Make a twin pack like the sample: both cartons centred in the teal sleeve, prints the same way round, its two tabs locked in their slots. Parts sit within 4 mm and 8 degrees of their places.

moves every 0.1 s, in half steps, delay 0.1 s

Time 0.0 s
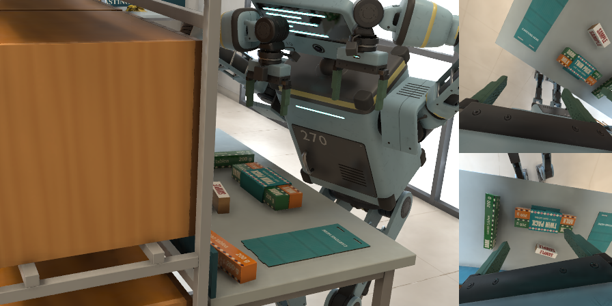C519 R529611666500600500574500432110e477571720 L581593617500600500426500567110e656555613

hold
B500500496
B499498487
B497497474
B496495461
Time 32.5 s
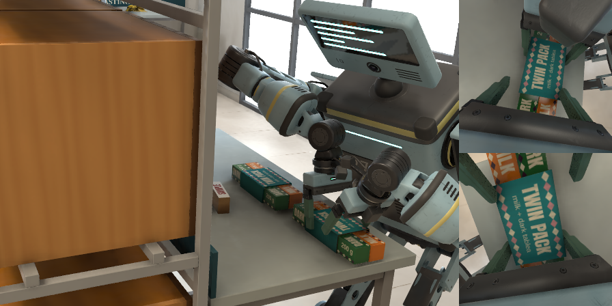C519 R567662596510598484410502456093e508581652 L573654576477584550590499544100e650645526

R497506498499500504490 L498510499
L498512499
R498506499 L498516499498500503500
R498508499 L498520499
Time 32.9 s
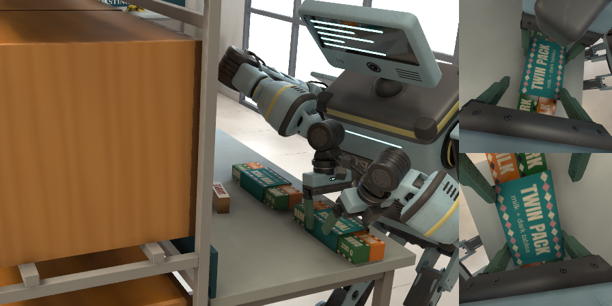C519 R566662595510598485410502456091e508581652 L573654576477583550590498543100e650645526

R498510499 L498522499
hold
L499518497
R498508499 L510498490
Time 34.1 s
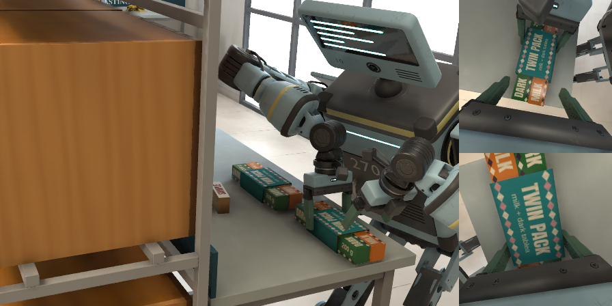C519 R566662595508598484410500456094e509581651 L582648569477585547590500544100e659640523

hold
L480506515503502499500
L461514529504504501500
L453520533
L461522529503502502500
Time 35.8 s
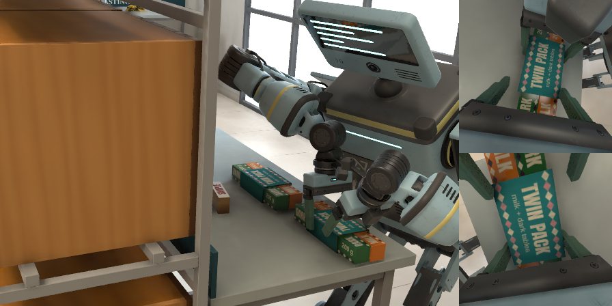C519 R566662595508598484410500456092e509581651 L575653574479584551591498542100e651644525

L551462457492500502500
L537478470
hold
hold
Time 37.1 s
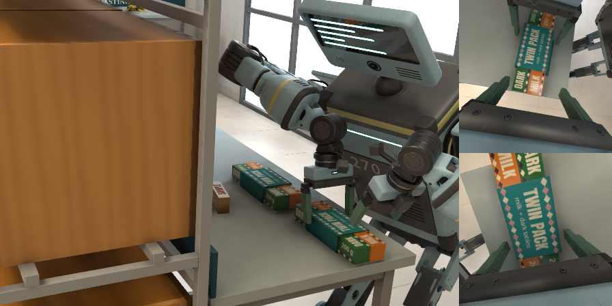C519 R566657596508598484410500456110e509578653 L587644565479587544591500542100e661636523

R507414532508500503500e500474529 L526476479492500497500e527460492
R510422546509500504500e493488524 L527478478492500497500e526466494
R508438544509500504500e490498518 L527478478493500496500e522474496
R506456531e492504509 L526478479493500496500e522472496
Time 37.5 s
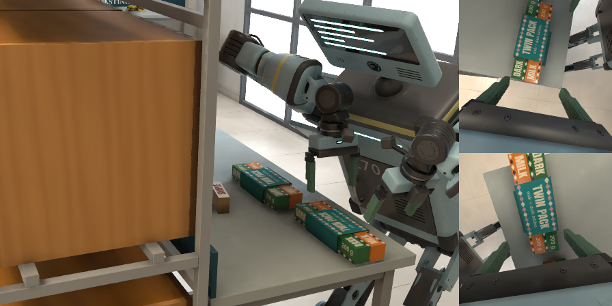C519 R568639603506599488410500456110e509572659 L593639560482590539591500542100e666629521

R503478517503500502500e494508501 L521482483e521472497
Re498504499 L516486487497498498500e517478500
Le510488500
hold
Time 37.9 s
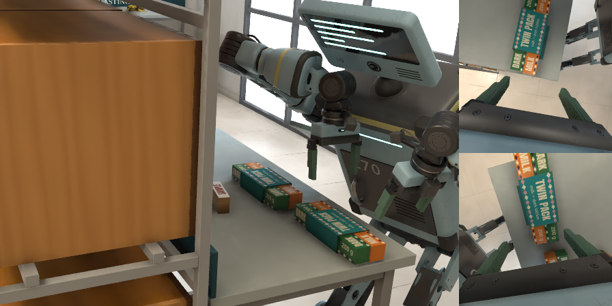C519 R568634606504599490410500456110e508573660 L597635556483592536590500543100e671624521

hold
hold
L500500500
hold
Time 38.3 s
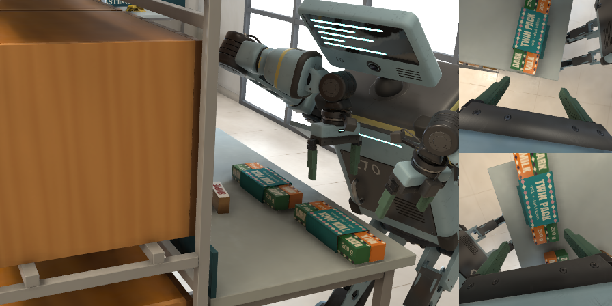C519 R568635606504599491410500456110e508573660 L597635556483592536590500543100e671623521

hold
hold
hold
hold
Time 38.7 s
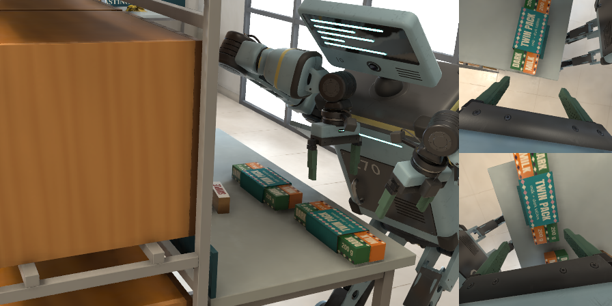C519 R568635606504599491410500456110e508573660 L597635556483592536590500543100e671623521

done
